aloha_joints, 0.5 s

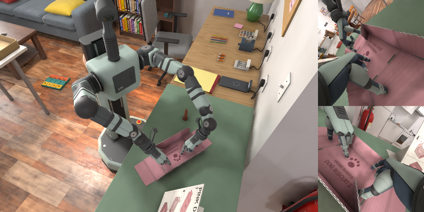R joints 123 20 30 106 13 15 -5, 550 -86 29, -1 34 -94, 100 2 -1, 49, tips 12 -2 104, 13 80 104, 5 37 62, -8 34 55. L joints 100 7 29 47 -14 -61 -90, 594 61 10, 2 0 -100, 20 98 1, 59, tips 13 9 103, 13 -89 104, 5 -37 62, -9 -34 56. Torso joints 625. Base. Camera 910 -441 1043, -49 43 -76, 67 74 0
[1.750, 0.118, 0.501, 0.817, -0.237, -1.064, -1.569, 0.74, 0.013, 0.009, 0.103, 0.013, -0.089, 0.104, 0.005, -0.037, 0.062, -0.009, -0.034, 0.056, 2.154, 0.343, 0.517, 1.858, 0.231, 0.261, -0.087, 0.60, 0.012, -0.002, 0.104, 0.013, 0.080, 0.104, 0.005, 0.037, 0.062, -0.008, 0.034, 0.055, 0.625, 0.000, 0.000, 0.000]

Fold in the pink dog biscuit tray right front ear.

[1.726, 0.095, 0.473, 0.805, -0.220, -1.056, -1.577, 0.55, 0.013, 0.005, 0.104, 0.016, -0.074, 0.107, 0.006, -0.036, 0.062, -0.009, -0.034, 0.057, 2.130, 0.297, 0.566, 1.881, 0.279, 0.318, -0.029, 0.59, 0.014, -0.002, 0.104, 0.013, 0.080, 0.104, 0.005, 0.037, 0.063, -0.008, 0.034, 0.056, 0.623, 0.000, 0.000, 0.000]
